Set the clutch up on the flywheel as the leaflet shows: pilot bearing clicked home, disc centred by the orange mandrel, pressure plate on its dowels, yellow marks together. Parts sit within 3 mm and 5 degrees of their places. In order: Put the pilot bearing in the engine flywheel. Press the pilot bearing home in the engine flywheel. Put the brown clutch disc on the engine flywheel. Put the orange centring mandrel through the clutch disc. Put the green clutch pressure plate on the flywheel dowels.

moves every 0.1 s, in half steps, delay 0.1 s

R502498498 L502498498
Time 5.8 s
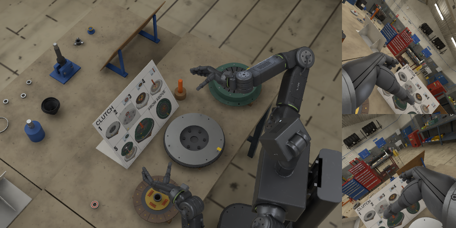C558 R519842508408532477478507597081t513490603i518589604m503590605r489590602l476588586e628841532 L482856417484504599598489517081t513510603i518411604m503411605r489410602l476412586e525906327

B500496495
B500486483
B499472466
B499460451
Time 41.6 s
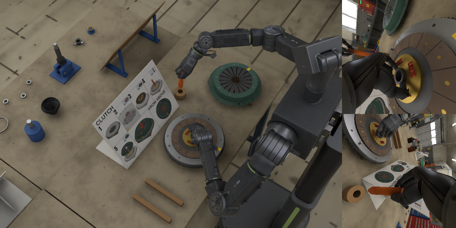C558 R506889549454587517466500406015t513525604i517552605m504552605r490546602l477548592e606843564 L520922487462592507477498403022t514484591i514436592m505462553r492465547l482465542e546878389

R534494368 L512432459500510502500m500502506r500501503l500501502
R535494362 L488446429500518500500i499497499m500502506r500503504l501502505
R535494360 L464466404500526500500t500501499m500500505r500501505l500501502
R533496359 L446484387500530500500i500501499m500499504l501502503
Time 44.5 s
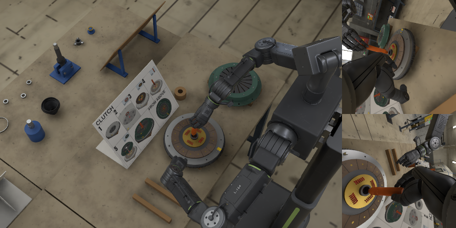C558 R521891486454587516467500406015t512525604i517552605m503552605r490546602l477548592e599852554 L499911440469592522438498421030t513490591i513432591m505464562r492466556l482467550e535839359

R505532505
R504534503
R504534501
R504534501
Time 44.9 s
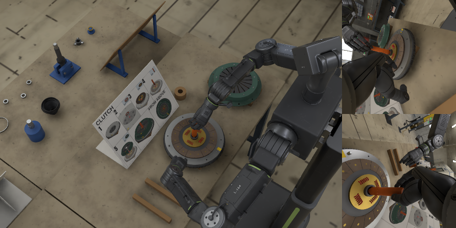C558 R521897486456589514466498406015t512525604i517552605m503552605r490546602l477548592e601854554 L499911440469592522438498421030t513490591i513432591m505464562r492466556l482467550e535839359

R504532501
R504528501
R504524501
R504524501
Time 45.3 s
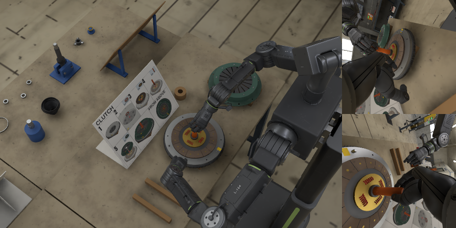C558 R521902486456589514467499406015t512525604i517552605m503552605r490546602l477548592e601857553 L499911440469592522438498421030t513490591i513432591m505464562r492466556l482467550e535839359

R504520501
R504516501
hold
hold
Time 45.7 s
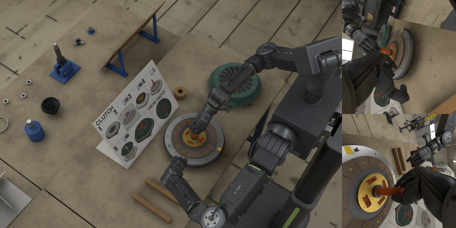C558 R521905486456588514467498406015t512525604i517552605m503552605r490546602l477548592e602858552 L499911440469592522438498421030t513490591i513432591m505464562r492466556l482467550e535839359

hold
hold
R502494502
R502486502e491486505
R500488502501500496500
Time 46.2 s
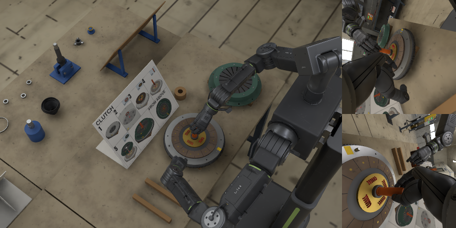C558 R522905486456588514467498406015t511525604i517552605m503552605r490546602l477548592e602858552 L499911440469592522438498421030t513490591i513432591m505464562r492466556l482467550e535839359

R498494500501500496500
R500506498501500496500
R500514500
R502518500
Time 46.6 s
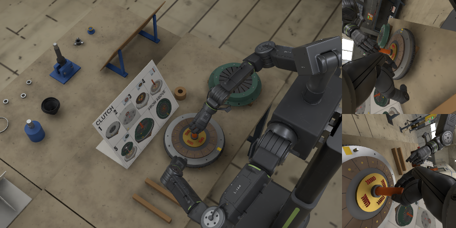C558 R521905486457589515467499406015t512525604i517552605m503552605r490546602l477548592e600856552 L499911440469592522438498421030t513490591i513432591m505464562r492466556l482467550e535839359

R504520501t503520493
R504520503
R502520502
hold
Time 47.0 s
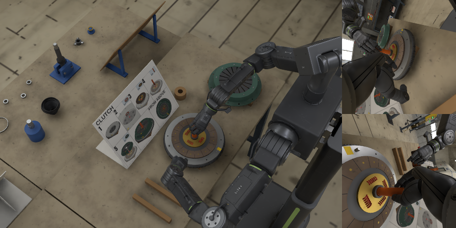C558 R521906486457589515467499406015t511525604i517552605m503552605r490546602l477548592e600857551 L499911440469592522438498421030t513490591i513432591m505464562r492466556l482467550e535839359

R502510502
hold
hold
Rt502510497i500494498m501496498 L504498503498500502500
R504508503t501500500i500499500m500499500 L505498505495498503500
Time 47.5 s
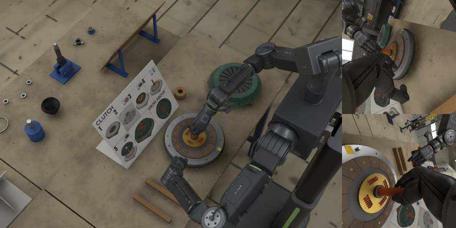C558 R521907486457589515467499406015t511524604i517551605m503552605r490546602l477548592e600857551 L499911440469592522438498421030t513490591i513432591m505464562r492466556l482467550e535839359

Rt500499500i500501500m500501500r500501500l500501500 L509496507491494505500
R504502501t500499500i500502500m500502500r500502500l500502500 L514496512489492508500
R508490499t500499500i500502500m500502500r500503500l500503500 L521496521491490517500
R514476498t500498500i500503500m500503500r500504500l500504500 L531496533498490528500
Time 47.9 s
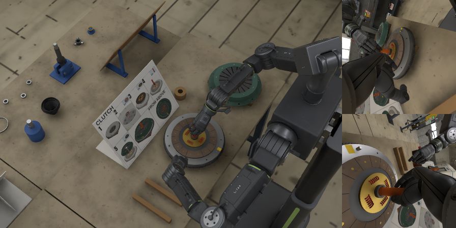C558 R521908486458589515466500406019t511522604i517553605m503553605r490547602l477549592e601858551 L499911441466592518440494420030t513490591i513432591m505464562r492466556l482467550e535838359

R521458497503498507500t500492500i500509500m500508500r500509500l500510500 L544498547516500545500
R525446498506494513500t501490500i500512500m500511500r500513500l499514501 L556500557532516557500
R526438504512488526500t501492500l500512500 L563498554545532565500
R524436514518482539500t501496500r500511500l500510500 L566496546548542568500
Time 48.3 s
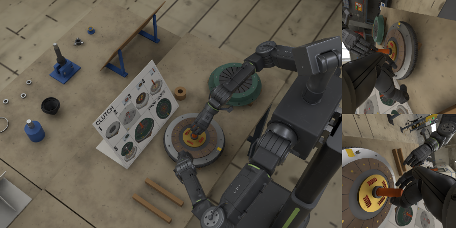C558 R523903486455588515467500405033t511516604i517561605m503561605r490556602l477559592e602856553 L504911447447582521444485419030t513490591i513432591m505464562r492466556l482467550e536838358

R522438532529476553500 L564494532546548572500
R521446550539472564500 L560492521541550575500
R518462567548468570500 L554490514537550578500
R518478584556464569500 L551486512535550580500
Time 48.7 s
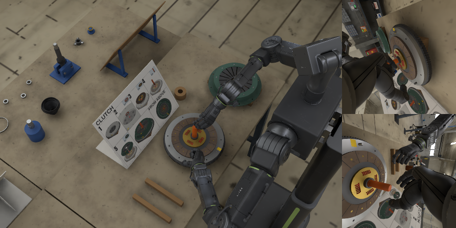C558 R526892490432571520478506403042t512512604i517566605m503566605r490566602l477568592e609854559 L513909455430548554432480430030t513490591i513432591m505464562r492466556l482467550e542842355

R520496598563462564500 L549482513533550580500
R524512609568462559500 L548478517531552577500
R529522616571460553500 L552474528530558573500
R534530622576458548500 L555472541528564569500
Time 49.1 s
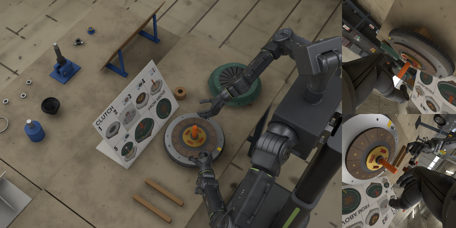C558 R527889505408533520491533406042t512512604i517566605m503566605r490566602l477569592e622851567 L521905458438504578428459444030t513490591i513432591m505464562r492466556l482467550e546846354

R539532629577456542500 L558472555523572560500
R546532636580454536500 L560474570518578553500
R552528639578452530500 L560478584505584547500
R560522642579450526500 L561484594493586544500
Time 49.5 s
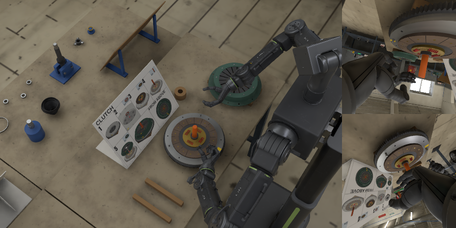C558 R533893525400502503499568427042t512512604i517566605m503566605r490566602l477569592e635843573 L531900466475475593429440465030t513490591i513432591m505464562r492466556l482467550e541849360

R565516645580448520500 L555490603477584545500
R571510648579446516500 L550496611465578547500
R577506649580444508500 L543502618453568556500e393480658
R583504650579442500500 L538508625448558563500e398468683
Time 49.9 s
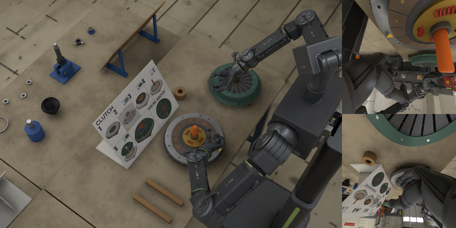C558 R541896545403493477504591460042t512512604i517567605m503566605r490566602l477569592e644833577 L542898480521478595435424497029t513490591i513432591m505464562r492466556l482467550e527852376

R587504648576442489500 L533514630445548571500
R592508643574442481500 L532520636446538577500
R595516636571442470500 L535526643449526581500
R596526628570444462500 L539530647455518584500
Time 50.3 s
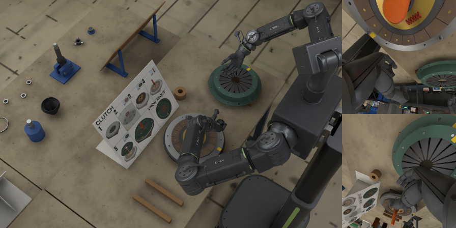C558 R557898571419514444511599510042t512512604i517567605m503566605r490566602l477569592e650824578 L550902503554522581474412541029t513490591i513432591m505464562r492466556l482467550e513848407

R594536613566446451500e481484503 L542532642460508577500
R588544600561450446500e469494503 L541532630466502568500
R575548578552456447500e467504501 L539526607471496556500
R560544558543464454500e461506502 L532520586475494545500
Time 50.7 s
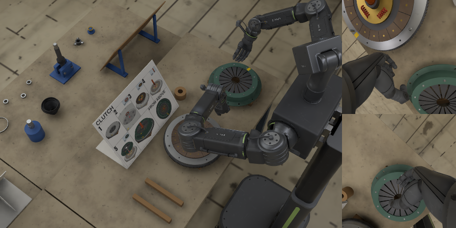C558 R574905591447554434523584550042t512512604i517567605m503566605r490566602l477569592e649820578 L556909526542562566515423562029t513490591i513432591m505464562r492466556l482467550e516842445

R541536534532474464500e467512501 L523514560483494532500
R526524518522482475500e472508500 L517508537487494520500e557508563
R511514506512490486500 L511504518
hold
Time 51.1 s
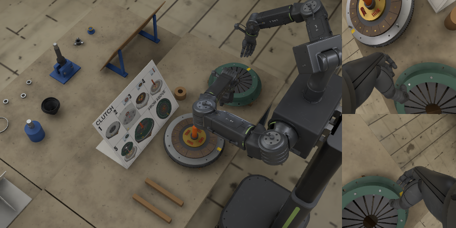C558 R584912599472575440529566570042t512512604i517567605m503566605r490566602l477569592e645821578 L559913538526577559529436571029t513490591i513432591m505464562r492466556l482467550e528840464

hold
hold
hold
hold
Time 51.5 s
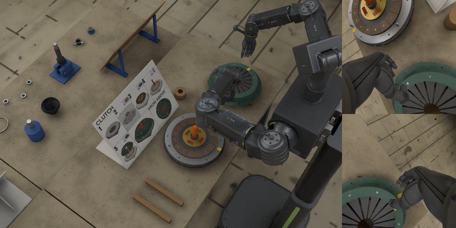C558 R584913600476578442529563572042t512512604i517567605m503566605r490566602l477569592e644821578 L560913539524578558529437572029t513490591i513432591m505464562r492466556l482467550e530841466

hold
R499498494 L499498496
R497498491
L499498494
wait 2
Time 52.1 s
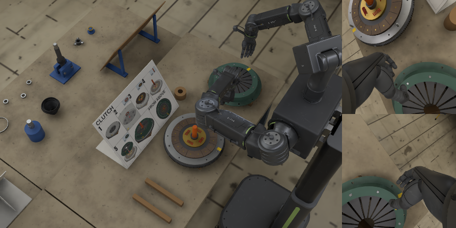C558 R584913599476578442529563572042t512512604i517567605m503566605r490566602l477569592e644821578 L559913539524578558529437572029t513490591i513432591m505464562r492466556l482467550e530841466

hold
Li500499501
Lt514493503i500491504m500500507r500500501
Lt535477501i502476505m498489529r499500514l500502505
Lt544459491i503458495m497450542r496477541l496493526
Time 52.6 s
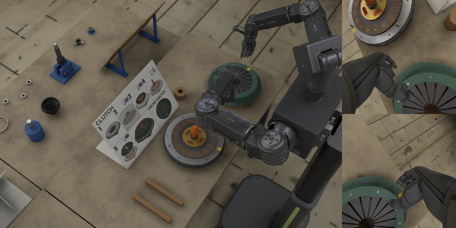C558 R583913599476577442529563572042t512512604i517567605m503566605r490566602l477569592e644821578 L559913539524578558529437572029t520487593i513426594m505464567r492466557l482467550e530841466

Lt533446478i507462490m498414520r494433538l488462537
Lt506445471i507476488m500423497r494417513l483436520
Lt489459477i506490492r497437490l485441499
Lt488479487i503497497m501488491r500477489l493469489
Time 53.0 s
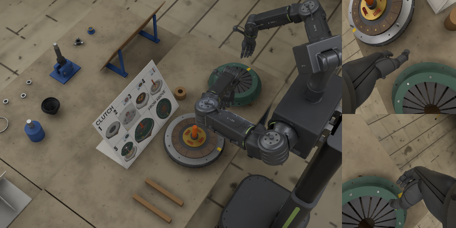C558 R583913599476577442529563572042t512512604i517567605m503566605r490566602l477569592e644821578 L559913539524578558529437572032t561428570i520384586m503382595r486397596l468421587e530841466

Li501507505m501501501r500494495l499491493
Lt499501501i499526511m501518509r501508504l501501500
Lt502504504i498541507m500539509r502527508l505514506
Lt503505504i498539498m500543502r503542504l507529505
